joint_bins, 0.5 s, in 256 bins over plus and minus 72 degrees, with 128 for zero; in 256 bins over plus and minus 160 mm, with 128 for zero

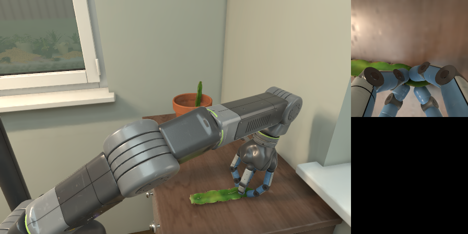R joints 21 47 54 64 150 -99 -108, 539 80 23, -27 0 -96, 67 -71 -19, 15, tips 0 -11 146, 13 -2 145, -1 21 147, -12 1 146. Camera 266 -391 500, 16 88 -44, 98 -20 -2

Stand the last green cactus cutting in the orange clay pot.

129 123 130 128 128 127 128 1 128 128 128 129 129 127 128 128 128 127 127 128
